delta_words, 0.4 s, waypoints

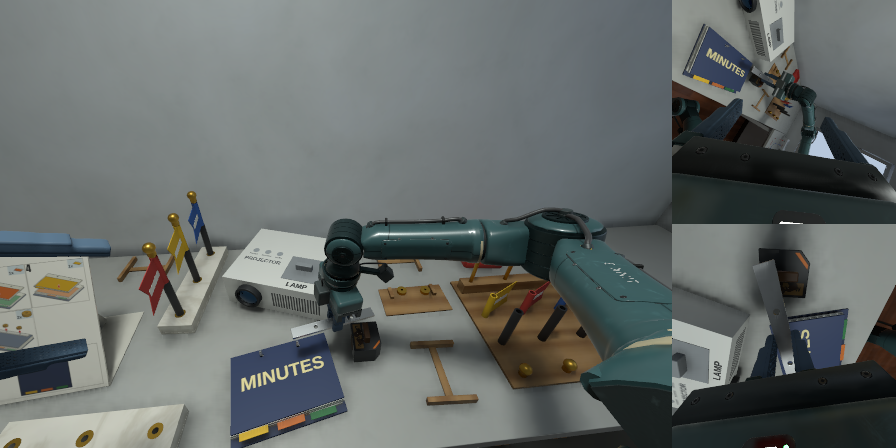R -2 488 370, -8 100 3, 35 6 -94, 21. L -257 222 190, 63 50 59, 36 -86 35, 110. Base. Head -22 34. Camera 604, 0 56 83, 100 0 0

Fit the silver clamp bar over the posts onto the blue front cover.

R left 122 down 28 near 71 tipnear 1 cw 2 tipright 3 close 21 B500500500
